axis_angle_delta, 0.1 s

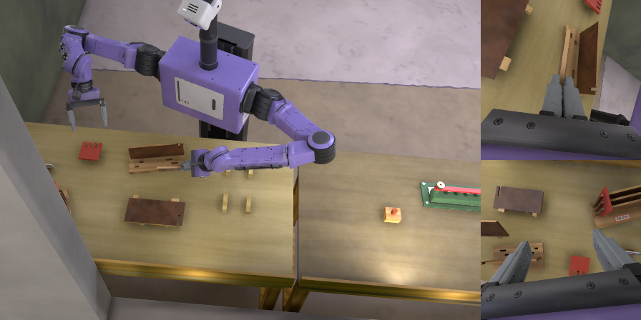R 432 -267 311, 43 29 -85, 61 -79 4, 94. L 356 52 154, -2 -70 -71, -79 -42 44, 7. Base. Camera 1200 557 1666, -53 -18 -83, -40 91 6

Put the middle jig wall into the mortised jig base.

right position: 0.0 -0.1 0.0; rotation: 0.96 0.08 0.28 0.1
left position: 0.5 -6.6 0.2; rotation: 0.38 -0.91 0.18 11.1; gripper: 0.0
base: 0.0 0.0 0.0
